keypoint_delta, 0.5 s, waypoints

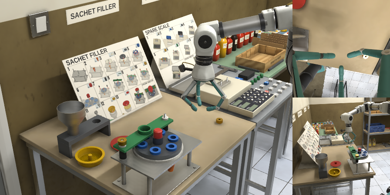R 198 683 1244, 0 100 -1, 84 0 54, 40, tips 0 -26 167, 23 13 168, -23 13 168. Base. Camera 776, 0 44 90, 100 1 0

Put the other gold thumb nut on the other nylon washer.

R594579597524500479475500523t500500501i500500500m500500500 B500500500
